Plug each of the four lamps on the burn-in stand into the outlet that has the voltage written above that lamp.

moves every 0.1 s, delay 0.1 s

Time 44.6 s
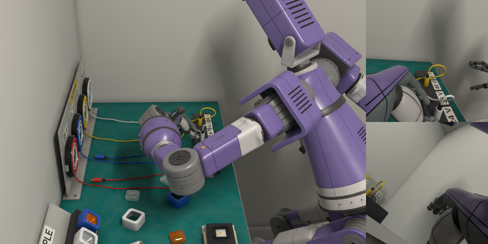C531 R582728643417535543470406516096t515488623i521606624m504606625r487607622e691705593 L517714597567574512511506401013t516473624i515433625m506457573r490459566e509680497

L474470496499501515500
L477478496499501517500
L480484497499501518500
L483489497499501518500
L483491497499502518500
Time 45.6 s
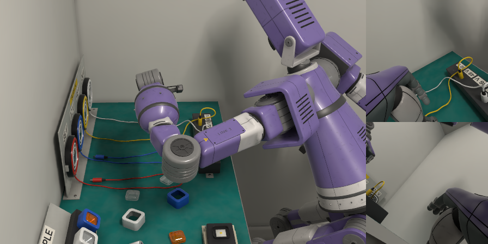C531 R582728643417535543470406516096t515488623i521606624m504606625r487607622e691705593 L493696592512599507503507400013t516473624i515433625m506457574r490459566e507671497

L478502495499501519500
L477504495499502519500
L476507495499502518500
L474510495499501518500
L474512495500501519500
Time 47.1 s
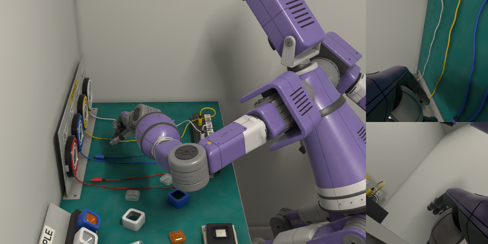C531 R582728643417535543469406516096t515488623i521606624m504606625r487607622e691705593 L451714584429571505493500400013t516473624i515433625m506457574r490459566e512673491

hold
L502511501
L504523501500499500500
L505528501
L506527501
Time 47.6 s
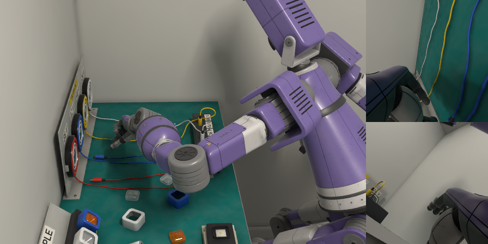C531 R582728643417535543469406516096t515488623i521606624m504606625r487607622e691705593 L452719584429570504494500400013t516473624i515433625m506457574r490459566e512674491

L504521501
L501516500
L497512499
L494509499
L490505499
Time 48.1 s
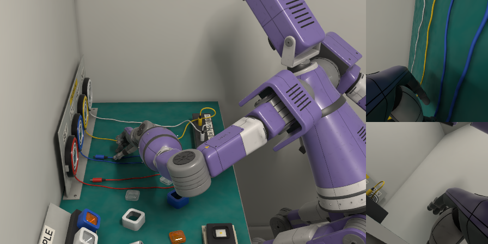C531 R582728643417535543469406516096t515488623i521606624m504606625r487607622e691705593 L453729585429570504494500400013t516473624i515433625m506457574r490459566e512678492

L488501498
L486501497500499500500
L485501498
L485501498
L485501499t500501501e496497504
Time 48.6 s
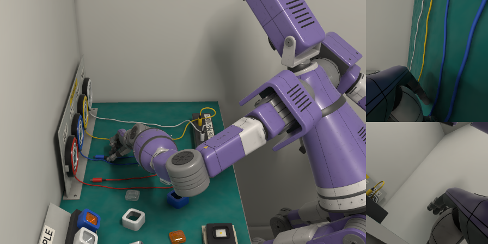C531 R582728643417535543470406516096t515488623i521606624m504606625r487607622e691705593 L447730584429570503495500400012t515472624i515433625m506457574r490459566e511679493

L486501499e496498505
L487501499t500498500i500503500
L493502500t500494500i500505500
L497503500
Lt500494500i500506500
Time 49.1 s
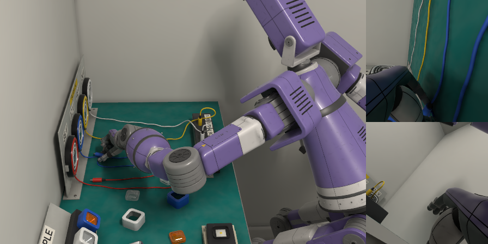C531 R582728643417535543470406516096t515488623i521606624m504606625r487607622e691705593 L441730583429570503495500400011t515472625i515435626m506457574r490459566e509679496

Lt501493500i501506500
Lt501493500i501507500
Lt501493499i501508499
Lt500492499i501509499
Lt500494498i501508498
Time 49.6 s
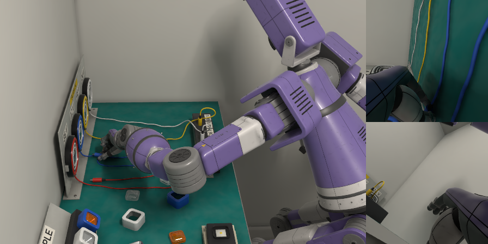C531 R582728643417535543470406516096t515488623i521606624m504606625r487607622e691705593 L441730584429570504495501400002t515465625i515439627m506457574r490459566e509679496

L500497499499500499500t501489497i502513496m500500499r500500499
L500490499t502482494i504520493m500500497r500500497
L502484500501499497500t502483495i503518494
L504484500502498494500t501488496i502513496m500500497r500500497
L505481500503497490500t501490497i500511497m500500497r500500497
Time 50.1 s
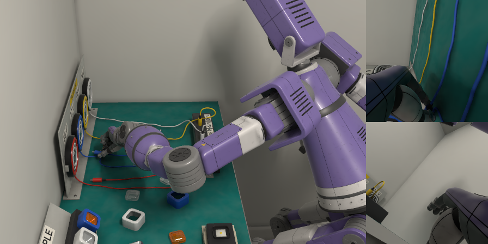C531 R582728643417535543469406516096t515488623i521606624m504606625r487607622e691705593 L441727583431572504496501400000t515463625i517441627m506457571r490459563e509678495

L507477500504495485500m500500497
L509474501504494483500m500500497r500499497
L510475501504495483500i502512496m500500497
L508478500504496485500
L506483499503496488500
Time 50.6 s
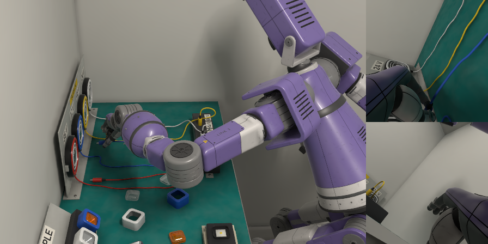C531 R582728643417535543470406516096t515488623i521606624m504606625r487607622e691705593 L446715583451587504505508400000t514464625i515441627m506456567r490459559e508674495

L503490500502497493500
hold
hold
L500500500
L501499500t501487496i502513496m500499499r500499499
L506495500501499496500t502484495i503516495m500499498r500499498
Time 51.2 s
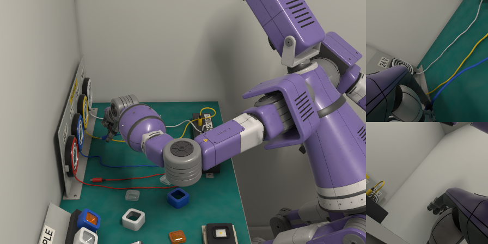C531 R582728643417535543470406516096t515488623i521606624m504606625r487607622e691705593 L448711583461592505510510401000t514464625i516441627m506456566r490458559e508673495

L512490500502497491500
L518485500503496487500i503517494m500499498r500499498
L521483500504496485500
L523483500504495483500
L522484500504495483500
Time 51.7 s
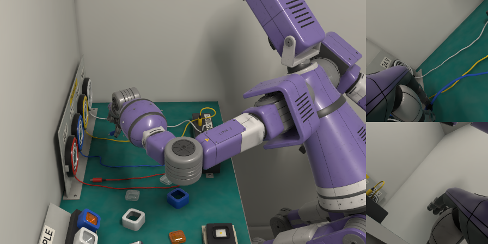C531 R582728643417535543470406516096t515488623i521606624m504606625r487607622e691705593 L456705584477597508517512402000t514463625i517441627m506455564r490457556e508671494

L522486500504495483500
L522487500504495483500
L522487499504495483500
L521488499504495483500
L520491500504495483500
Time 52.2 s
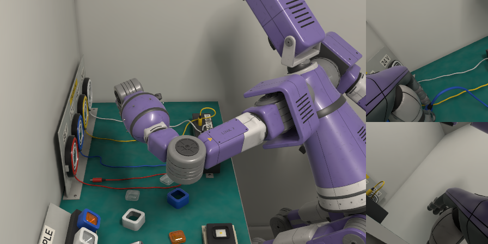C531 R582728643417535543470406516096t515488623i521606624m504606625r487607622e691705593 L469698584507599515530512405001t514464625i517441627m506455563r490457556e510668492

L522492500504495483500
L530491500504495483500
L539490500505495483500
L545493500504495483500
L547498500504495483500t503481493i502519493m500500499
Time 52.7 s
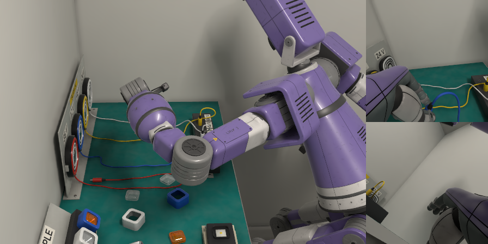C531 R582728643417535543469406516096t515488623i521606624m504606625r487607622e691705593 L485692584535591525542508410001t514464625i517441627m506455563r490457556e514665487

L547504500504495483500t503482494i502517494
L546508499505495483500t503480493i502520493
L543511499505495483500t503478492i503523491e519490485
L538515500504495483500t503480493i503520492e515493489
L530518500503496487500t503483494i502518493e510496493
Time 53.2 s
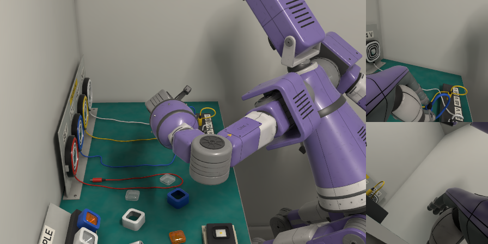C531 R582728643417535543470406516096t515488623i521606624m504606625r487607622e691705593 L511694584558574536552501415000t514463625i517441627m506455563r490457556e525658478

L524522500502498491500t504485495i497516494e506497495
L518525500501499496500t506485495i500516494
L514529500
L509526500500500500500
L505522500
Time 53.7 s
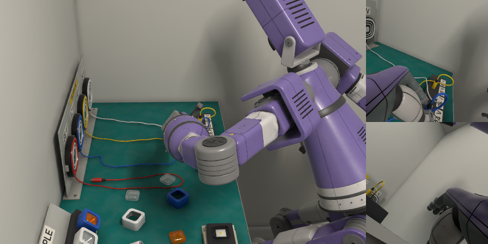C531 R582728643417535543470406516096t515488623i521606624m504606625r487607622e691705593 L523706585566563541556496417000t515463625i516441627m506455562r490457556e527657476

L502513499
Lt501484495
hold
L500500500
hold
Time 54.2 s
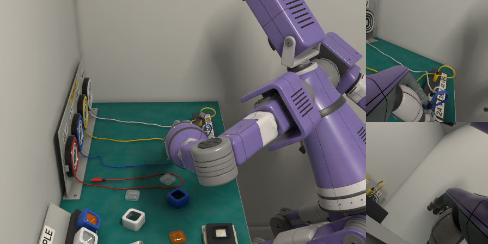C531 R582728643417535543469406516096t515488623i521606624m504606625r487607622e691705593 L525712585566563541555496417000t515464625i516442626m506455562r490457556e526658477

hold
L500502501500500501500
L501504501500500502500
L501505501499500502500
L500504500499500502500
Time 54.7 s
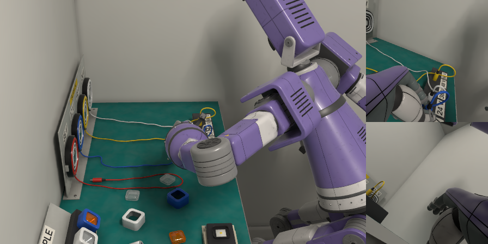C531 R582728643417535543469406516096t515488623i521606624m504606625r487607622e691705593 L525713585565565540555497417000t515464625i516442626m506455562r490457556e526658477

L500504500
L500505500
L500505500
L500504500
L500504499501500501500t501482494i503517494
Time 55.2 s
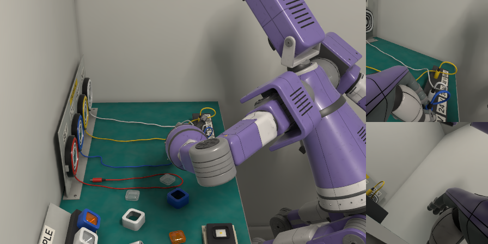C531 R582728643417535543470406516096t515488623i521606624m504606625r487607622e691705593 L525715585564566540555497417000t516464625i516442626m506455562r490457556e525659477

L500505499t500480493i503520493
L500506498501500501500t500477491i504522491
L500506498502500502500t501475490i505525490
L500506498t501473489i505527488
L500507498501500501500t501471487i506529486
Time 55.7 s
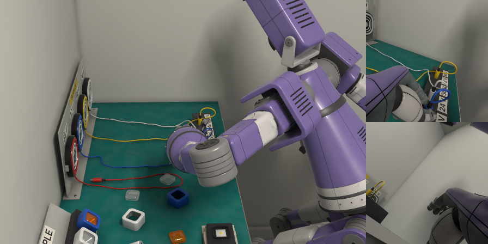C531 R582728643417535543470406516096t515488623i521606624m504606625r487607622e691705593 L525716585562566542556501417000t516463625i516442627m506455562r490457556e525659477

Lt500471487
hold
hold
L500504499500500501500
L500505499501501501500
L500506499502506501500
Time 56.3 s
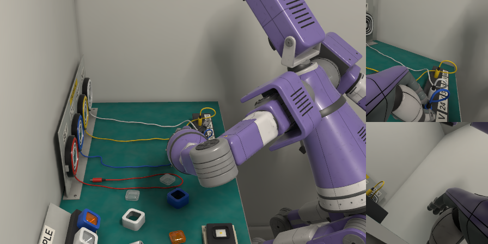C531 R582728643417535543470406516096t515488623i521606624m504606625r487607622e691705593 L525717585561566543555503417000t516462625i516442626m506455562r490457556e525659477

L499506499502511501500
L499506500501513501500
L499505500499513500500t499473488i506530486
L499503501497509499500
L499502501496503499500t498479492i504523491
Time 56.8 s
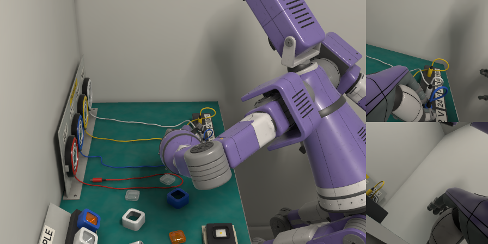C531 R582728643417535543470406516096t515488623i521606624m504606625r487607622e691705593 L525718585568566533540506408000t517461625i516442626m506455562r490457556e522663480

L499502500497501499500t499493498i501508498
Lt500500499i499499500
L500502500499500500500t500501500i499499500
Lt499501500i499498500
Lt499502500i499498499
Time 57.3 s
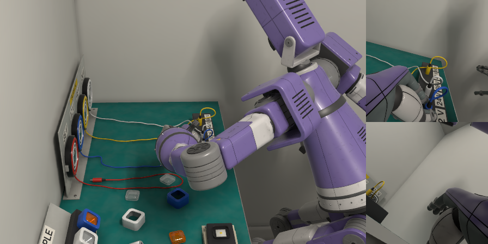C531 R582728643417535543470406516096t515488623i521606624m504606625r487607622e691705593 L525718585570566528537501407001t518464625i516440627m506455563r490457556e520665481

Lt499505500i499495499m500500502r500501501
Lt498510499i499492498m500499504r500501505
Lt498508500m500501505
Li500497500m500502507r500501505
L499500500t499501500i500501501m500501505r500501505
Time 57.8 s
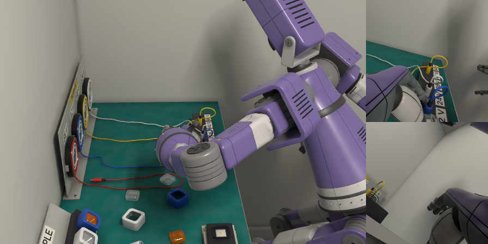C531 R582728643417535543470406516096t515488623i521606624m504606625r487607622e691705593 L525718585569566528537501407013t516472625i515433625m506454566r490458560e520665481

L495499498
L491495496i500502500m500500502r500501504
L488486495499500503500m500500502
L485477494499501507500
L479468491498502511500m500500502
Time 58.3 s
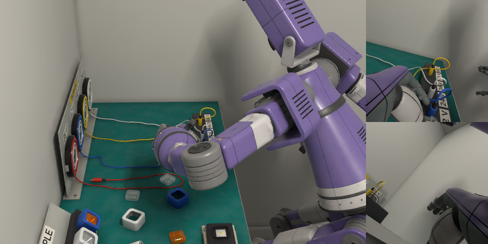C531 R582728643417535543469406516096t515488623i521606624m504606625r487607622e691705593 L522716583568567528537501407013t515473625i515433626m507456572r490459566e521664480

L473465489497502514500
L473470489496502516500
L476478491496502517500
L479485492496503517500
L480488492495503517500
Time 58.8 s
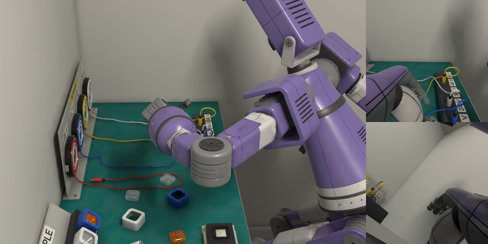C531 R582728643417535543470406516096t515488623i521606624m504606625r487607622e691705593 L508701578549584522533505406013t515473625i515433626m507456574r490460566e524659478

L479490492495502518500
L479493491496502518500
L479494491496503518500
L478495490496503519500
L477497491496503518500
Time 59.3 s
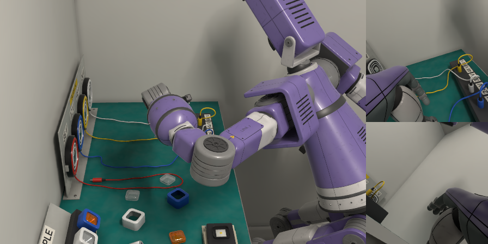C531 R582728643417535543470406516096t515488623i521606624m504606625r487607622e691705593 L496696573519597512526507404013t515473625i515433626m507456574r490460566e525658478

L476499490496503518500
L475502490495502519500
L474505489495502519500
L473507488496503519500e504502497
L472510488496503518500e505501496
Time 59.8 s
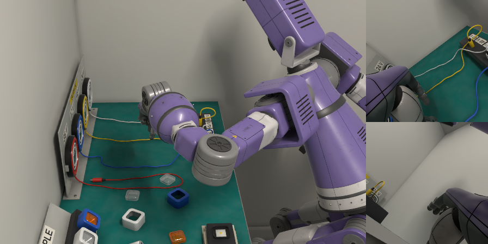C531 R582728643417535543470406516096t515488623i521606624m504606625r487607622e691705593 L482696567486599504519506402013t515473625i515433626m507456574r490460566e526657477

L472512488496502518500
L471515488495502518500
L470517487495502519500
L469520486496502518500
L468522486496503518500
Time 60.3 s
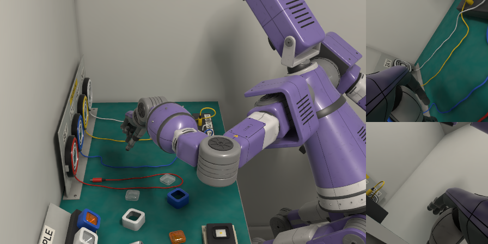C531 R582728643417535543469406516096t515488623i521606624m504606625r487607622e691705593 L465703560454589497513504401013t515473625i515433626m507456574r490460566e528657475

L469523487496503517500
L474521489497502514500
L480516491498501511500
L489508495499501506500m500500501
L496503499499500502500
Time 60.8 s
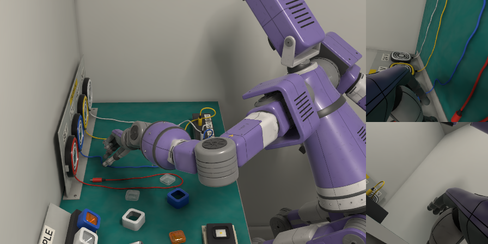C531 R582728643417535543469406516096t515488623i521606624m504606625r487607622e691705593 L449713553431572495508500400013t515473625i515433626m507456574r490460566e527658476

hold
hold
L499510500
L498521500500501500500
L497526500
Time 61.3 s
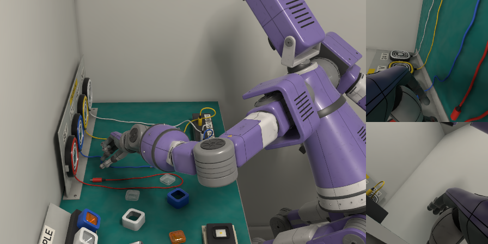C531 R582728643417535543470406516096t515488623i521606624m504606625r487607622e691705593 L448716553430571494508500400013t515473625i515433626m507456574r490460566e526659477

L497525500
L498519500
L498515500
L497512500
L496511500
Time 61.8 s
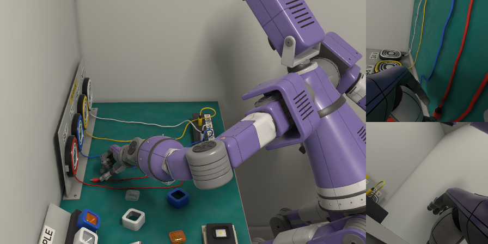C531 R582728643417535543469406516096t515488623i521606624m504606625r487607622e691705593 L446727553430571495507500400013t515473625i515433626m507456574r490460566e523662479

L494507499
L494505499501500500500t500497500i500504500
L496502499t500495500i501506500
L498503499t500495500
L499503499t501495500i501507500
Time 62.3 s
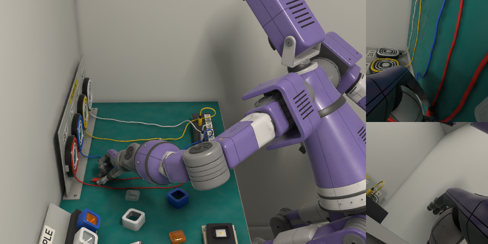C531 R582728643417535543470406516096t515488623i521606624m504606625r487607622e691705593 L444730553430571495507501400010t514471625i515436626m507456574r490460566e521664480

Lt501495500i501507500
Lt501495500i501508500
Lt501500500i501510499
Lt500498499
L499502498t501493498i502511496m500500499r500500499
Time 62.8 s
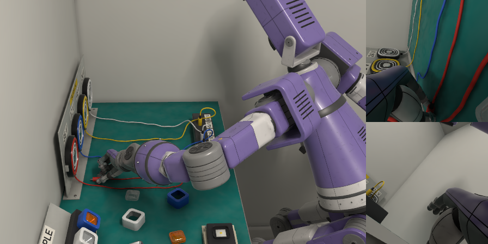C531 R582728643417535543470406516096t515488623i521606624m504606625r487607622e691705593 L444730553429571496507501400003t515466625i515440627m507456574r490460566e521664480

L500497498t502486496i503515494m500500497r500500497
L500491498t502483495i503518493
L501485500499500498500t501485495i502514495m500500497r500500497
L503483500499501495500t501490497i501509497m500500497r500500497
L505481500499501491500t501492498i501508498m500500497
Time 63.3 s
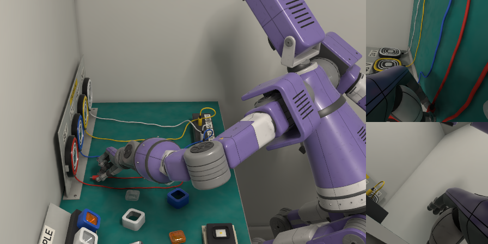C531 R582728643417535543470406516096t515488623i521606624m504606625r487607622e691705593 L444727552430572495507500400001t515466625i516443626m507456571r490459563e522662479

L507478500499501487500m500500497r500500497
L509475501500502484500m500500497r500499497
L510474502500503483500i502509497m500500497
L509477502500502485500t501491497i502510496
L507482501500501488500t501489496i502511496m500499498r500499498
